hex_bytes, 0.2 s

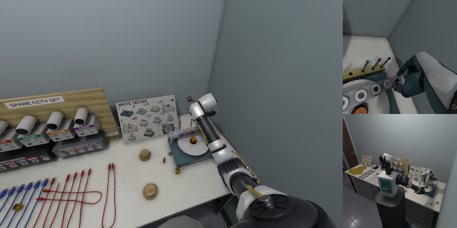R 211 513 603, 0 100 6, 49 -5 87, 7, tips 15 31 124, 16 63 125, 6 44 73, -10 41 64, -21 39 59. Base. Camera 736, 0 62 78, 100 0 0

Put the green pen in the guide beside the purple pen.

8E58637558247EA739EA68008008007FB80C801800800800800800811800800800800800800
